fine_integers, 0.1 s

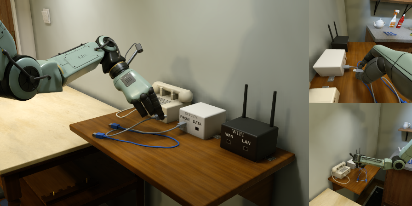R 665 -45 70, 44 -27 -86, -50 -87 1, 3, tips 19 40 148, 21 71 150, 9 55 76, -14 51 67. Camera -55 -674 424, 71 63 -32, 66 -75 -1
66508,-4491,6968,27953,-7400,7702,319,1887,4041,14785,2147,7089,14978,862,5451,7569,-1368,5139,6703

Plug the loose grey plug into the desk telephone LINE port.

68119,-1388,7056,28793,-5189,8140,0,2086,4938,14539,2294,6291,14727,859,5415,7605,-1363,5054,6752
